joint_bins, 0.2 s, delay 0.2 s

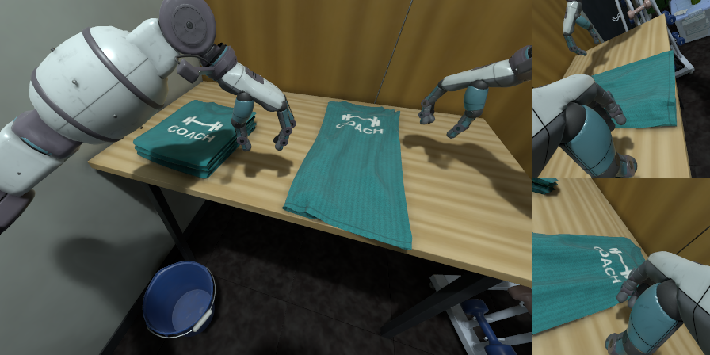R joints 89 74 -36 101 80 -73 5, 743 -489 135, -1 -1 -100, 96 29 -1, 54, tips 21 21 153, 30 95 154, 6 96 154. L joints 107 34 -55 108 91 -81 -15, 673 -18 144, 0 0 -100, -10 100 0, 54, tips 21 -21 154, 30 -95 155, 6 -95 155. Torso joints 279. Base. Head -3 44. Camera 260 -4 431, 72 -4 -70, -5 -100 0

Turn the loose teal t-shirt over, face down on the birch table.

129 123 126 134 114 125 148 117 128 128 128 128 128 128 128 128 128 130 119 125 120 114 133 143 116 128 128 128 128 128 128 128 128 128 128 128 128 128 128 128
